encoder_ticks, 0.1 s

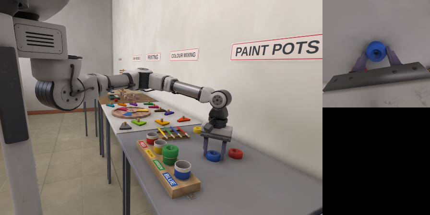R joints -15 95 98 96 85 82 79, 693 -283 798, 0 0 -100, -37 93 0, 54. Torso joints 559. Base. Camera 97 -594 1130, 67 70 -23, 73 -68 5
1873,3132,3158,3137,3019,2982,2946,54,559,0,0,2048

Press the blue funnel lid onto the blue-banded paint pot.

1871,3137,3150,3138,3011,2986,2948,48,560,0,0,2048
